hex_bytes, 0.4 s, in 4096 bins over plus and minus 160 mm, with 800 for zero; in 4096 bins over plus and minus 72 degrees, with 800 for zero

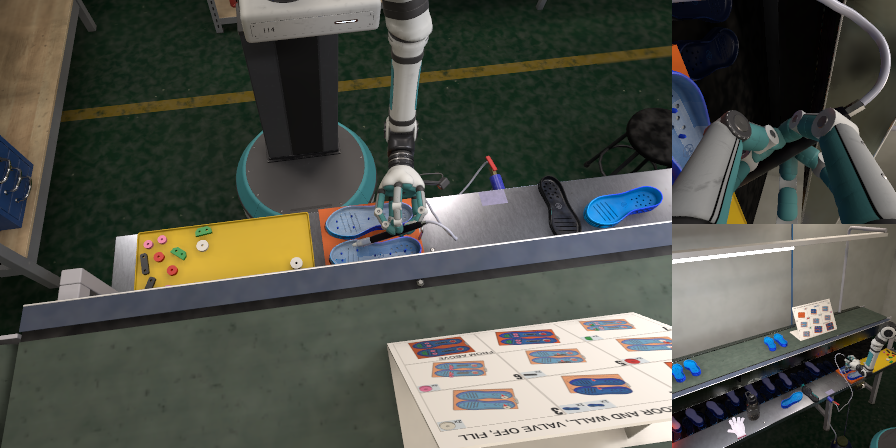R 144 897 416, -3 17 -99, -80 -60 -7, 16, tips 0 -10 139, 11 -10 141, 9 17 143, -8 18 144, -11 -9 142. Base. Camera 1035, 0 90 43, 100 0 0

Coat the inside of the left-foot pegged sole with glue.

A306337B780880394DFDD800800800800800800800800800800800800800800800800800800
